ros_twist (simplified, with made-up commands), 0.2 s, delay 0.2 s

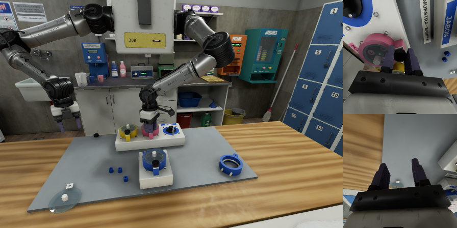R 316 -353 150, 0 0 -100, -42 91 0, 50. L 331 -3 118, 0 0 -100, 86 -52 0, 25. Base. Camera 1000 -38 504, -89 18 -42, 19 98 2

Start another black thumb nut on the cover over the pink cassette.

right_twist: {linear: {x: 0.000, y: 0.000, z: 0.000}, angular: {x: 0.00, y: 0.00, z: 0.00}}
right_gripper: {position: 0.050}
left_twist: {linear: {x: -0.002, y: 0.001, z: -0.001}, angular: {x: 0.00, y: 0.00, z: -1.97}}
left_gripper: {position: 0.001}
cmd_vel: {linear: {x: 0.000, y: 0.000}, angular: {z: 0.00}}
